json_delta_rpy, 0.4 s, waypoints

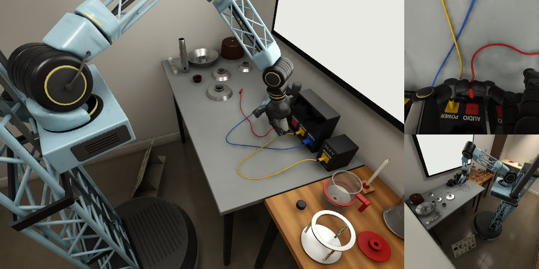R 726 -153 847, 12 -8 -99, 26 96 -5, 0, tips 0 -15 158, 30 114 165, 0 8 160, -30 114 165. Base. Camera 119 -599 1562, 33 61 -72, 84 -54 -6

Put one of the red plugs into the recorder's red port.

{"arm": {"position": {"x": 24.9, "y": -5.7, "z": 0.2}, "rotation": {"roll": 0.0, "pitch": -0.1, "yaw": 0.1}, "grip": 0.01, "thumb": {"thumb_x": 0.0, "thumb_y": 2.6, "thumb_z": -1.5}, "index": {"index_x": 0.0, "index_y": 2.0, "index_z": -1.5}, "middle": {"middle_x": 0.0, "middle_y": -4.6, "middle_z": -2.4}, "ring": {"ring_x": 0.0, "ring_y": 2.5, "ring_z": -1.5}}, "base": {"forward": 0.3, "left": 0.0, "turn_left": 0.0}}
